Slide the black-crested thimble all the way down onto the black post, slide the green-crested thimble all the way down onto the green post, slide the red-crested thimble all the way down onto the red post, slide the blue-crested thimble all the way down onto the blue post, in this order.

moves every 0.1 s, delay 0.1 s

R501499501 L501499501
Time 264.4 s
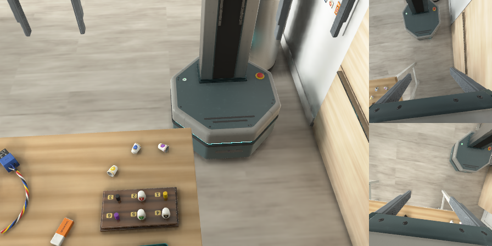C553 R414646435500600500600500507128e393574518 L572637422500600500600500507128e648599447

hold
R500499501
R498499501499500500500
R496499500498501500500
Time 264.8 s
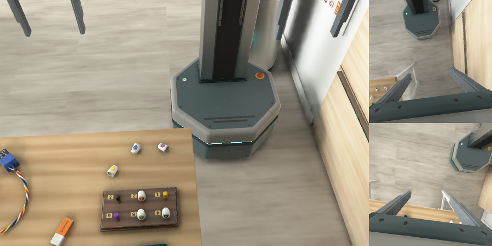C553 R414646435500600500600500507128e393575518 L572637422500600500600500507128e648599447

R494499499497501500500
R492500498496501500500
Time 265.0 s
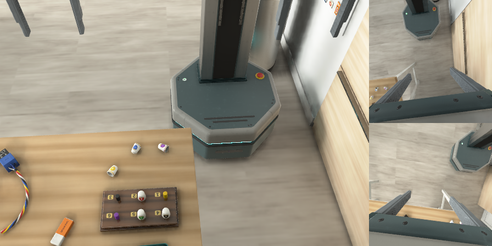C553 R413646435500600499600500506128e393576519 L572637422500600500600500507128e648599447

R490501496495501499500
R488501495494501499500e495510507
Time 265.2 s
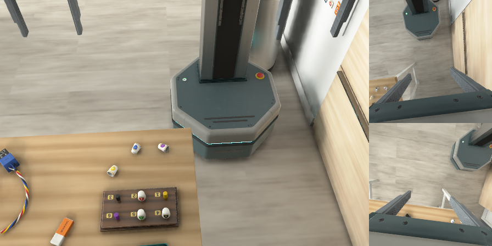C553 R412646434501600497600500506128e392577520 L572637422500600500600500507128e648599447

R486502494494502499500
R484503493493502499500
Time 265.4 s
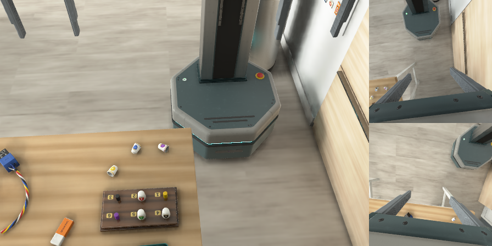C553 R410647433501600493600499505128e391579521 L572637422500600500600500507128e648599447

R483503492492502499500
R482504491491501499500
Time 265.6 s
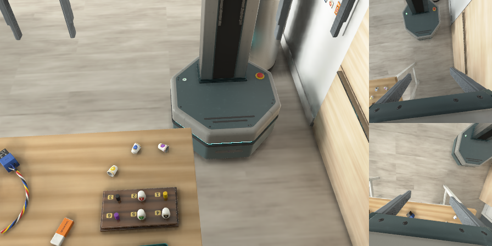C553 R407647432502599490600498504128e390582523 L572637422500600500600500507128e648599447

R481506489491501500500e493521508
R482507488490501499500e493523508
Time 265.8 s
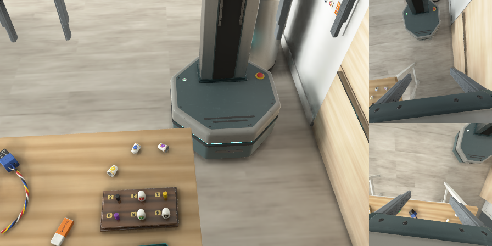C553 R404648430503599485600498504128e388586525 L572637422500600500600500507128e648599447

R482508486490501499500e493526507
R483508483489501499500
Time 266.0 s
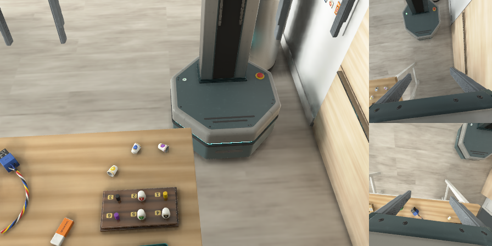C553 R401650428503598480600497503128e387590526 L572637422500600500600500507128e648599447

R484509481488501499500
R485510478488501500500e494536500
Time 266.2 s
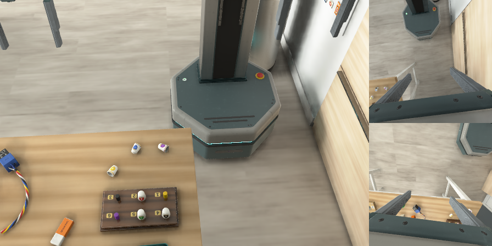C553 R399651425504597474600497503128e386594527 L572637422500600500600500507128e648599447

R487511475488500500500e495538497
R490511472488499500500e496540493
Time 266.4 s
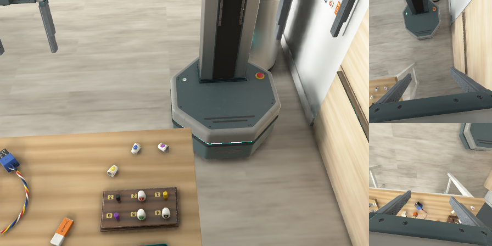C553 R396653421504595468600497503128e385600527 L572637422500600500600500507128e648599447

R493511468487499500500e497540490
R497510465487498500500e499543487
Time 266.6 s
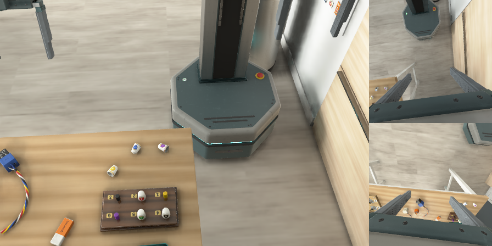C553 R395655416505593462600496504128e385605526 L572637422500600500600500507128e648599447

R501508461486497501500e500544483
R505506457486496501500e503544477
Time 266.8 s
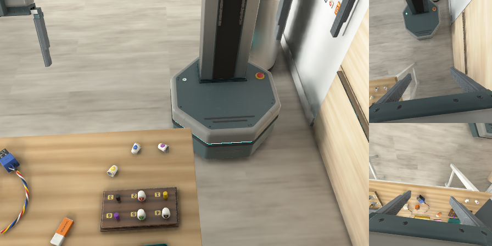C553 R394656411505590456600497505128e385611524 L572637422500600500600500507128e648599447

R510504453486495502500e505541473
R515501449486494503500e508539467
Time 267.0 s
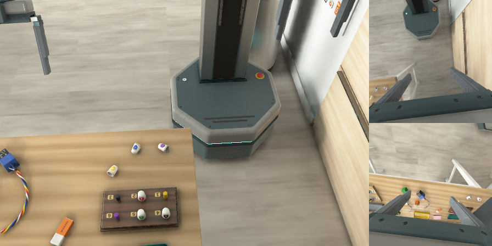C553 R395657404506586450600498508128e385617521 L572637422500600500600500507128e648599447

R521498445486492504500e510534464
R527496443486490506500e513532458
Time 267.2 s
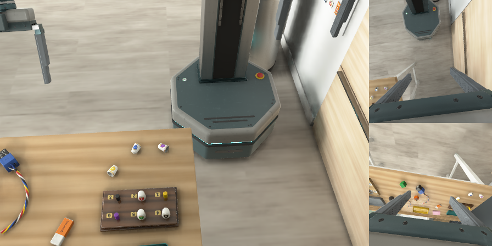C553 R398658396506583444599500511128e386623515 L572637422500600500600500507128e648599447

R535497442488486508500e516528454
R543500442489481511500e519525450
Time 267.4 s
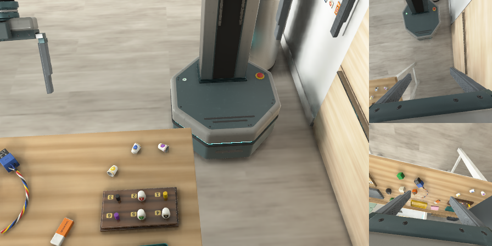C553 R402658387507579440598504517128e388627509 L572637422500600500600500507128e648599447

R552504443492474515500e523520445
R560509446494468519500e526517444
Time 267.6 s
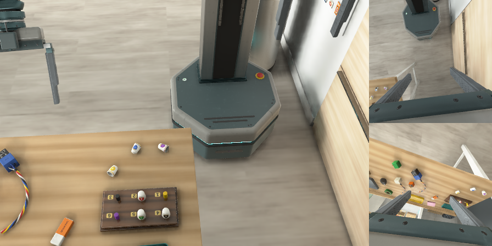C553 R409658378510577437595511528128e392631501 L572637422500600500600500507128e648599447

R565513452496463522500e529512442
R566515459497460524500e530508444
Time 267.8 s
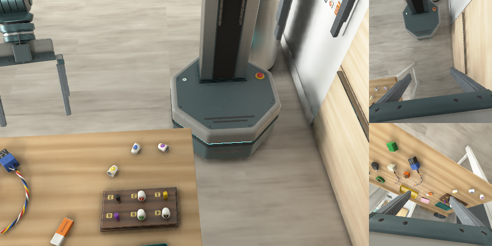C553 R418660370513577437587522545128e396633493 L572637422500600500600500507128e648599447

R564516466498459525500e529503450
R562516472499459525500e530499451
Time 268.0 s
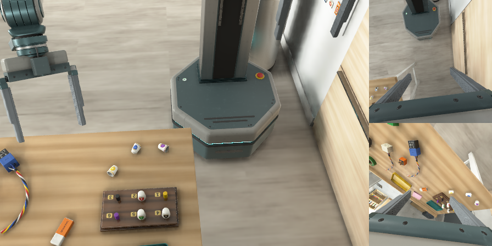C553 R428663364516578440571533562128e400634485 L572637422500600500600500507128e648599447

R560515476499459525500e530496454
R558513479499459525500e530493457
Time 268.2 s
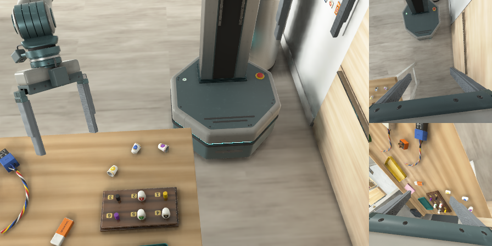C553 R437666360519580443551541575128e404633478 L572637422500600500600500507128e648599447

R555510482498459524500e530492459
R553507484498459524500e531489460
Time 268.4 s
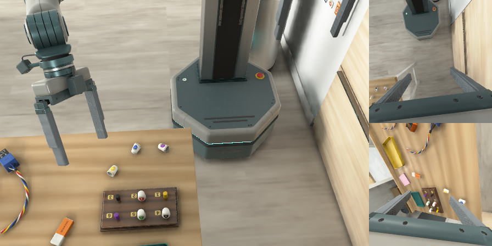C553 R446668357520582447528547584128e408632472 L572637422500600500600500507128e648599447

R550505486498460524500e531487462
R548502487498461524500e531485465
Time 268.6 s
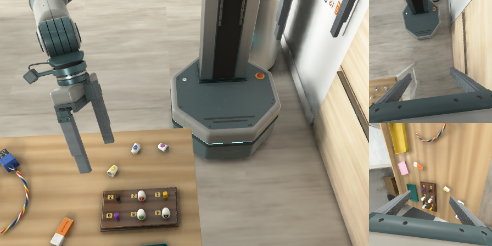C553 R453669354521585451504550587128e413630467 L572637422500600500600500507128e648599447

R545500488498461523500e531483467
R542497489498462523500e532482468
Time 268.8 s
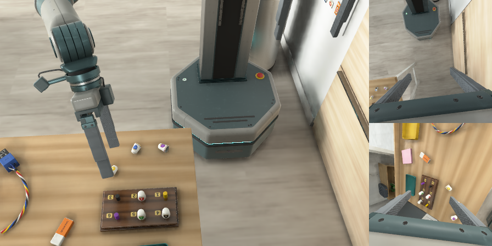C553 R460670352520587454480550585128e417627462 L572637422500600500600500507128e648599447

R539495490498463522500e532482470
R536494491498465521500e531479472
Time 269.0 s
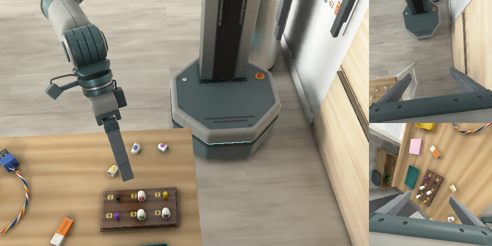C553 R466669350518588457458547578128e422624457 L572637422500600500600500507128e648599447

R533492492497467521500e529479475
R530491492497468520500e529478476
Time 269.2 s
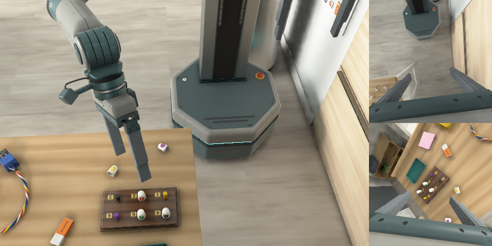C553 R472669349516590459440542568128e426621453 L572637422500600500600500507128e648599447

R527489493498470519500e529479478
R524488494498471518500e528480479
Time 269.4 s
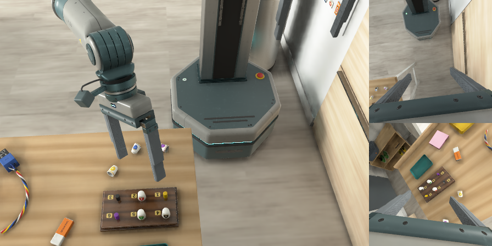C553 R476667347514591460425536556128e430618450 L572637422500600500600500507128e648599447

R522487495499473517500e527480482 Le498501499
R518488495499475517500e526481484
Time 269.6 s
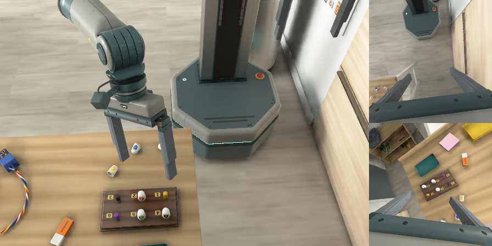C553 R479666346511592462415529544128e433615448 L572637422500600500600500507128e648599447

R517488495499477516500e524482487
R514487496499479514500e521483489
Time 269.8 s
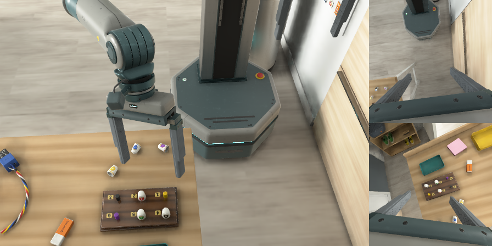C553 R482664345508592462408521533128e437612446 L572637422500600500600500507128e647599447

R513488497499481513500e521485488
R511488497499483512500e519487490
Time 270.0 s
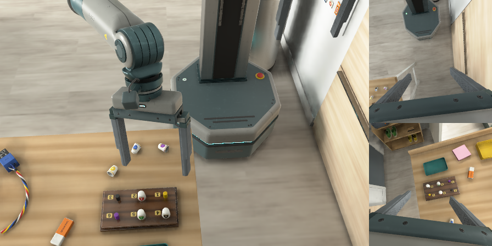C553 R484662345505593463404515522128e439609445 L572637422500600500600500507128e647599447

R509489498499485511500e517487492
R507490498500488509500
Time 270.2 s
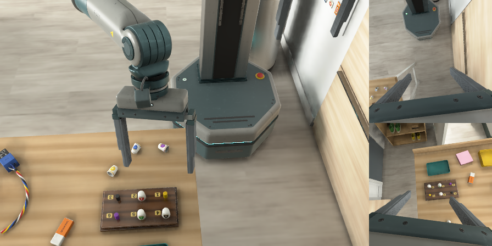C553 R485661344503593463401509514128e441607444 L572637422500600500600500507128e648599447

R506491499500490507500
R505492499500492506500
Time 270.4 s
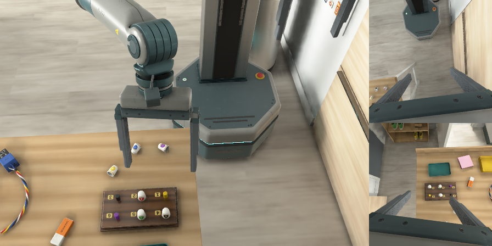C553 R486660344501593463400504508128e443605443 L572637422500600500600500507128e647599447

R504494500500493505500
R503495500
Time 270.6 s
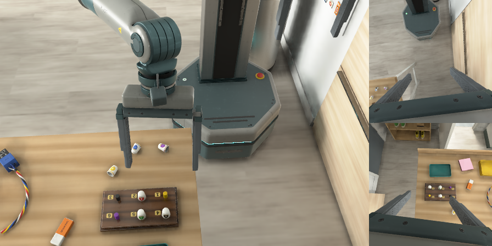C553 R487659343500593463400502504128e444604442 L572637422500600500600500507128e647599447

hold
hold
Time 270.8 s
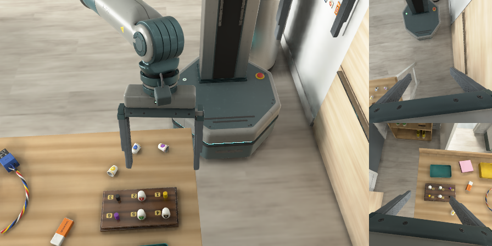C553 R487659343499593463400500502128e445604442 L572637422500600500600500507128e647599447

hold
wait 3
R501498503
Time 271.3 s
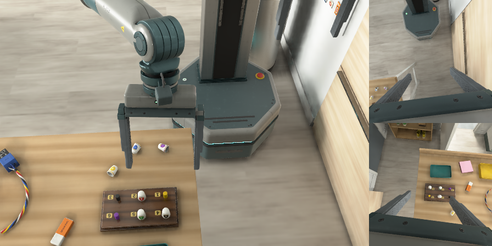C553 R487658343499593463400500502128e445604442 L572637422500600500600500507128e647599447

hold
hold
R501498502
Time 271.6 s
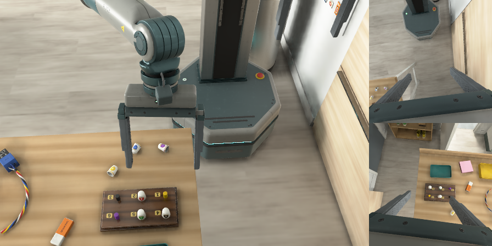C553 R487658344499593463400500502128e444604442 L572637422500600500600500507128e647599447

hold
hold
R501503495497500500460
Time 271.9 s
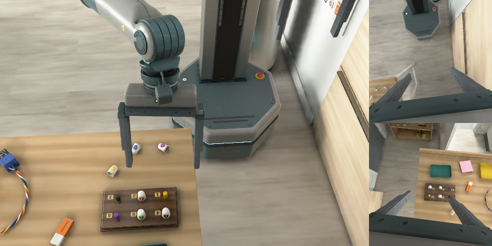C553 R487658344499593463400500502128e444604442 L572637422500600500600500507128e647599447

R501509488494500500460
R502523477490499500460
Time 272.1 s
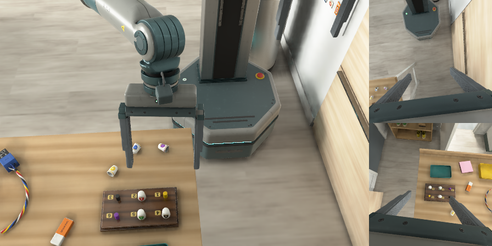C553 R487659342499592461400500502095e444605442 L572637422500600500600500507128e647599447

R502537469488499500460e507524495
R502549469488499501460
